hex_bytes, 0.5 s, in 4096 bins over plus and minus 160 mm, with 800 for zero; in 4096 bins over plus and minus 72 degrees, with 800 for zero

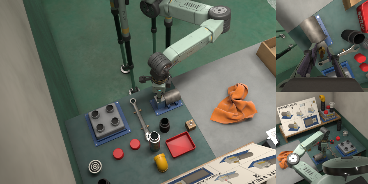R 22 1077 594, 0 100 0, -13 0 -99, 32. Camera 1184, -6 87 50, 100 7 0

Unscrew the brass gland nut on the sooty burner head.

7FD7FD808800800800FFC
